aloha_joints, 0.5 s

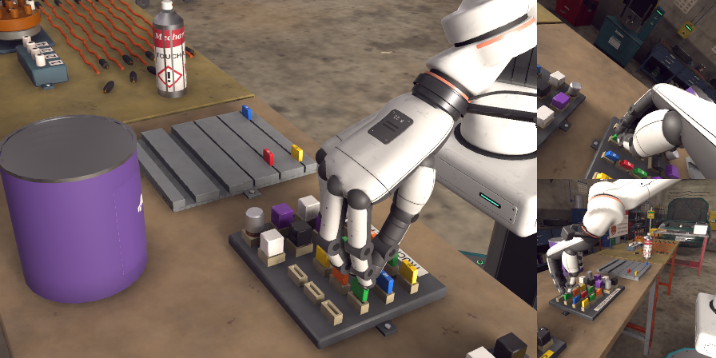R joints -34 9 110 -52 38 55, 601 283 60, 6 -1 -100, 100 -1 6, 0, tips 22 60 176, 34 74 178, 8 73 178, -14 59 85, -31 57 77. Torso joints 372. Base. Camera 1001 733 532, -43 -74 -52, -87 50 2
[-0.589, 0.165, 1.926, -0.915, 0.662, 0.966, 0.00, 0.022, 0.060, 0.176, 0.034, 0.074, 0.178, 0.008, 0.073, 0.178, -0.014, 0.059, 0.085, -0.031, 0.057, 0.077, 0.372, 0.000, 0.000, 0.000]

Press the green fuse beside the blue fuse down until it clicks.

[-0.585, 0.208, 1.957, -0.983, 0.597, 1.080, 0.00, 0.023, 0.065, 0.174, 0.033, 0.071, 0.177, 0.009, 0.070, 0.176, -0.014, 0.059, 0.087, -0.029, 0.056, 0.079, 0.371, 0.000, 0.000, 0.000]
